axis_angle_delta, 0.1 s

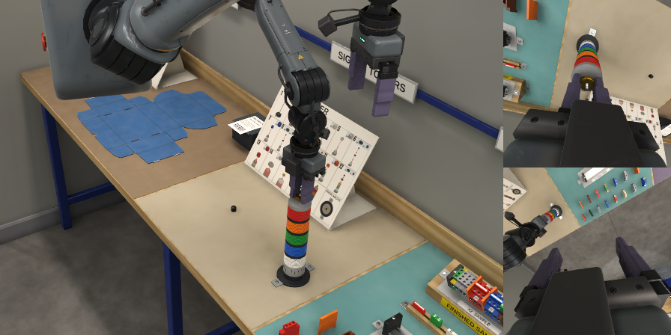R 446 -295 644, 0 0 -100, 0 -100 0, 94. L 432 -59 262, 0 0 -100, -46 89 0, 24. Base. Camera -47 -1212 1160, 24 80 -55, 96 -27 3

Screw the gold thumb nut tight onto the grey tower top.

right position: 0.0 0.0 0.0
left position: -0.1 -0.1 0.0; rotation: -0.27 0.34 -0.90 0.2; gripper: 3.4
base: 0.0 0.0 0.0
